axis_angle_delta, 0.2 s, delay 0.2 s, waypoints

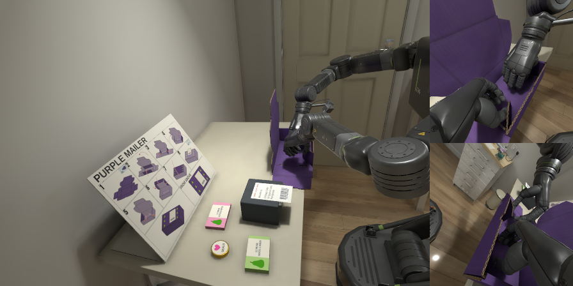R 454 -48 838, 13 1 -99, 2 100 1, 34, tips 14 21 124, 21 70 125, 4 71 125, -12 73 121, -27 74 109. L 444 61 871, -19 -32 -93, -85 52 0, 15, tips 15 -35 123, 21 -64 125, 4 -65 125, -12 -68 122, -28 -70 109. Base. Camera 409 942 1382, 37 -81 -45, -93 -34 -14

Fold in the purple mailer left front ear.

right position: -0.1 -0.3 -1.4; rotation: -0.87 0.49 0.08 0.8; gripper: 3.2; thumb: 0.1 0.3 0.0; index: 0.0 0.1 0.0; middle: 0.0 -0.1 0.0; little: 0.0 0.0 0.0
left position: 0.1 0.0 -0.1; rotation: 0.57 0.14 0.81 0.2; gripper: 2.6; thumb: 0.0 1.0 0.3; index: 0.0 -0.3 0.1; middle: 0.0 -0.1 0.0; ring: 0.0 0.0 0.0; little: 0.0 0.0 0.0
base: 0.0 0.0 0.0
